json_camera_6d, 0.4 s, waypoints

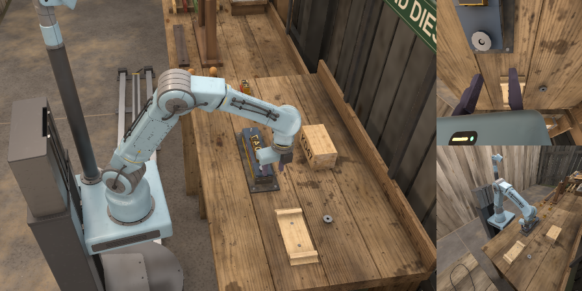R 193 70 1367, 0 73 69, 94 -24 25, 45. Base. Camera 1084, 0 -73 -68
{"arm": {"position": [0.193, 0.070, 1.367], "rotation": [-0.345, -0.644, 0.683, 0.939, -0.235, 0.252], "gripper": 0.045}, "base": [0.000, 0.000, 0.000]}

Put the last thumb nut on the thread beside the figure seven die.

{"arm": {"position": [0.219, 0.093, 1.353], "rotation": [-0.879, -0.354, 0.319, 0.475, -0.596, 0.648], "gripper": 0.045}, "base": [0.000, 0.000, 0.000]}
